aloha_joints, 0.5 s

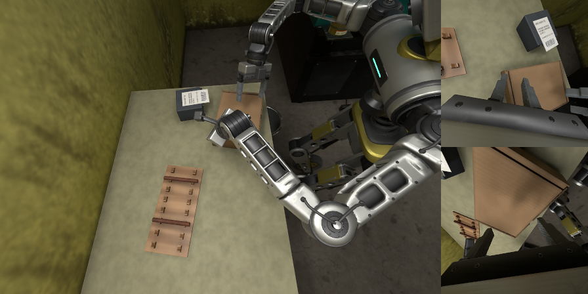R joints 86 39 -84 106 -86 68 121, 444 -49 138, 9 44 -89, -81 -49 -32, 93. L joints 75 41 -70 93 -98 65 23, 556 110 142, 35 -46 -82, -47 -84 27, 30. Torso joints 384. Base. Camera 462 485 723, 11 -47 -88, -99 -10 -7
[1.311, 0.720, -1.217, 1.616, -1.711, 1.143, 0.405, 0.28, 1.502, 0.688, -1.462, 1.848, -1.499, 1.192, 2.113, 0.84, 0.384, 0.000, 0.000, 0.000]

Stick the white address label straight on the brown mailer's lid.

[1.190, 1.025, -1.106, 1.847, -1.568, 0.971, -0.028, 0.28, 1.458, 0.752, -1.428, 1.855, -1.534, 1.111, 1.711, 0.78, 0.384, 0.000, 0.000, 0.000]
